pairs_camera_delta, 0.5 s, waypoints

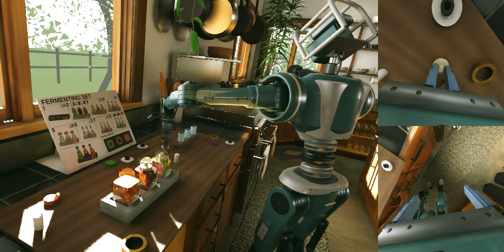R 554 -100 1343, -11 95 28, 90 -3 44, 110. L -118 89 1208, -11 95 28, -5 -29 96, 17. Base. Camera 476, 11 -95 -28

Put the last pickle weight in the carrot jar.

L: position x=-3 y=-10 z=-10 rotation rx=+0.1 ry=-0.1 rz=+0.1 grip=-11 | base forward=+0 left=+0 turn_left=+0.0
